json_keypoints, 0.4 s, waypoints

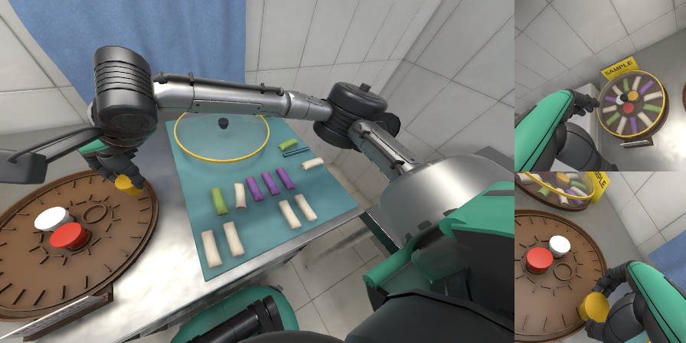R 456 81 91, -1 0 -100, 74 67 -1, 38, tips 14 20 124, 24 72 126, 6 73 126, -10 43 56, -22 41 51. L 337 480 299, 0 0 -100, -94 -33 0, 96, tips 15 12 123, 21 -106 124, 4 -106 125, -13 -107 122, -28 -104 102. Base. Head -26 38. Camera 180 -37 387, 53 -34 -77, -43 -90 11
{"right": {"points": [458.0, 80.7, 210.8, 434.9, 61.2, 91.1, 477.9, 99.9, 90.5], "thumb": [14.3, 19.7, 123.9], "index": [23.7, 72.2, 126.0], "middle": [6.1, 72.8, 125.5], "ring": [-10.0, 43.4, 55.7], "little": [-21.7, 41.4, 51.0]}, "left": {"points": [337.1, 479.5, 418.9, 282.7, 460.4, 298.8, 392.0, 499.2, 299.1], "thumb": [15.1, 12.0, 123.1], "index": [21.1, -105.7, 124.2], "middle": [4.0, -106.2, 125.3], "ring": [-12.5, -106.9, 121.5], "little": [-28.1, -104.4, 102.2]}, "base": [0.0, 0.0, 0.000], "head": [-0.454, 0.672]}

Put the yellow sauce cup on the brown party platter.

{"right": {"points": [458.5, 164.1, 193.0, 440.6, 151.1, 73.1, 475.2, 176.4, 72.9], "thumb": [15.2, 31.8, 121.6], "index": [22.7, 65.7, 124.8], "middle": [6.1, 68.0, 124.2], "ring": [-10.1, 43.7, 55.4], "little": [-21.0, 40.6, 51.9]}, "left": {"points": [336.8, 479.6, 418.9, 282.5, 460.3, 298.8, 391.8, 499.2, 299.1]}, "base": [0.2, 0.0, 0.000]}
